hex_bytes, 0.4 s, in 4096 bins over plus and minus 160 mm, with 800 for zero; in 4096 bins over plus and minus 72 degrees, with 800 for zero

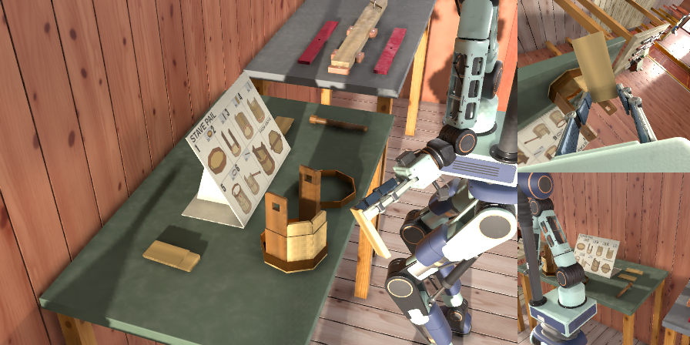R 223 888 1126, -81 37 -46, 23 -51 -83, 57. Base. Camera 1856, -2 57 82, 100 3 0

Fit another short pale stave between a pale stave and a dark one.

6616B57DE92B725622A7E800800800
